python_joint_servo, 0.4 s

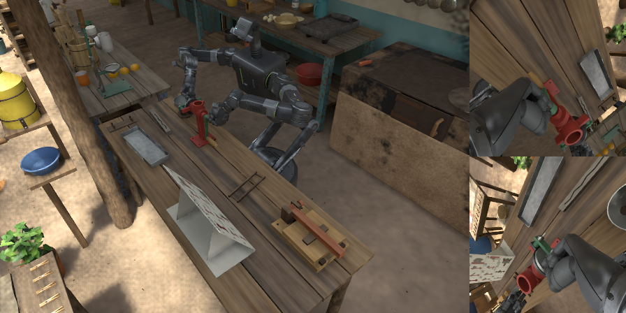R joints 92 59 -68 131 -101 61 -20, 456 -73 232, 23 94 -24, 46 -32 -83, 0, tips 21 44 80, 17 47 124, 6 44 75, -10 40 66, -22 39 60. L joints 114 64 -93 122 -75 58 -31, 460 119 220, 18 -94 -30, -21 -34 92, 0, tips 21 -44 81, 17 -52 126, 6 -44 75, -10 -40 67, -23 -39 60. Torso joints 185. Base. Camera 1101 1326 1171, -40 -62 -67, -81 58 -5
right.servo_j([1.608, 1.024, -1.188, 2.285, -1.756, 1.071, -0.348])
right.gripper.move(0.000)
right.move_thumb(0.021, 0.044, 0.080)
right.move_index(0.017, 0.047, 0.124)
right.move_middle(0.006, 0.044, 0.075)
right.move_ring(-0.010, 0.040, 0.066)
right.move_little(-0.022, 0.039, 0.060)
left.servo_j([1.996, 1.123, -1.619, 2.127, -1.304, 1.020, -0.548])
left.gripper.move(0.000)
left.move_thumb(0.021, -0.044, 0.081)
left.move_index(0.017, -0.052, 0.126)
left.move_middle(0.006, -0.044, 0.075)
left.move_ring(-0.010, -0.040, 0.067)
left.move_little(-0.023, -0.039, 0.060)
torso.move(0.185)
base.move(0.000, 0.000, 0.000)

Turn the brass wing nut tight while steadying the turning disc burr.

right.servo_j([1.607, 1.014, -1.192, 2.283, -1.760, 1.070, -0.344])
right.move_index(0.016, 0.052, 0.126)
right.move_little(-0.022, 0.039, 0.061)
left.servo_j([1.975, 1.174, -1.647, 2.226, -1.363, 0.978, -0.504])
left.move_index(0.017, -0.047, 0.124)
left.move_ring(-0.010, -0.040, 0.066)
left.move_little(-0.023, -0.038, 0.059)
